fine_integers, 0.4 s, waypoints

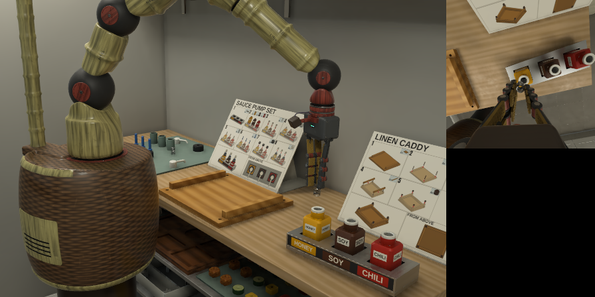R 266 -601 203, 0 1 -100, -49 -87 -1, 17. Base. Camera -938 -1148 664, 78 56 -28, 58 -82 0
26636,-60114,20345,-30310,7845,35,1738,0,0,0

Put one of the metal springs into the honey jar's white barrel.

26356,-60749,17883,-30415,7749,34,1174,0,5,-1
